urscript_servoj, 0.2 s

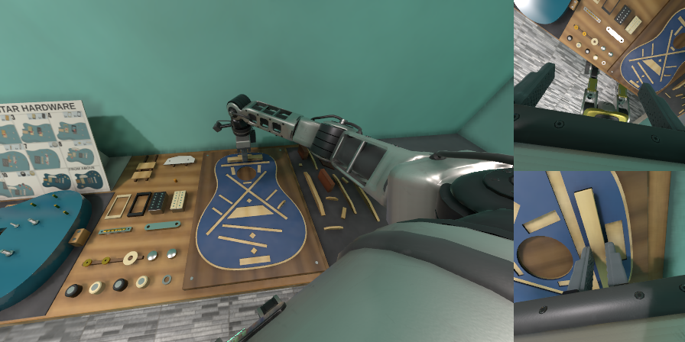R joints 62 29 -59 61 -123 90 -41, 572 -262 43, 5 -5 -100, 91 -41 7, 17. L joints 148 15 -132 59 146 -105 30, 458 159 497, 0 0 -100, 0 -100 0, 110. Torso joints 421. Base. Head -31 46. Camera 109 -41 492, 59 -35 -72, -51 -86 0
servoj([1.0793, 0.5133, -1.0324, 1.0581, -2.1453, 1.5642, -0.7208]) # right
rq_move(216) # right
servoj([2.5858, 0.2604, -2.3052, 1.0212, 2.5490, -1.8389, 0.5177]) # left
rq_move(0) # left
set_torso([0.421])
set_base([0.000, 0.000, 0.0000])
set_head([-0.5389, 0.8097])

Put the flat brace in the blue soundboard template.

servoj([1.0760, 0.5113, -1.0337, 1.0474, -2.1467, 1.5555, -0.7267]) # right
rq_move(255) # right
set_head([-0.5372, 0.8077])
